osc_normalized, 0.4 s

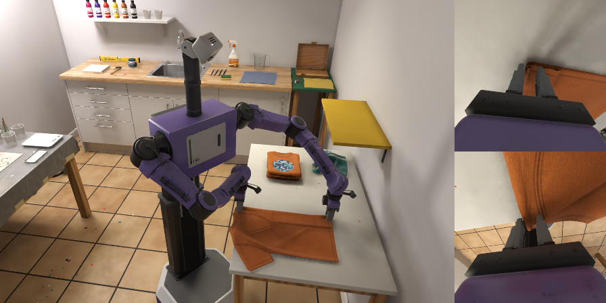R 163 166 29, -1 1 -100, 64 -77 -2, 26. L 495 448 28, -1 2 -100, 65 -76 -2, 26. Base. Camera 1011 -661 1094, -64 56 -53, 66 75 0

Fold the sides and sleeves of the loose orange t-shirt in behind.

[0.071, -0.057, 0.133, -0.015, -0.026, 0.001, 0.25, 0.048, -0.080, 0.137, -0.005, -0.018, -0.014, 0.24, 0.000, 0.000, 0.000]
